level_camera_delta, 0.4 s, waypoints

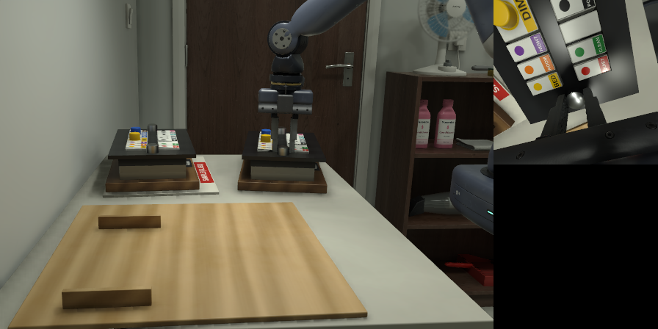R 84 213 1064, 0 100 -1, 100 0 -9, 25. Base. Camera 308, 1 23 97, 100 -2 0

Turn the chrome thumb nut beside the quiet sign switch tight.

R500500501500612499489 B500500500
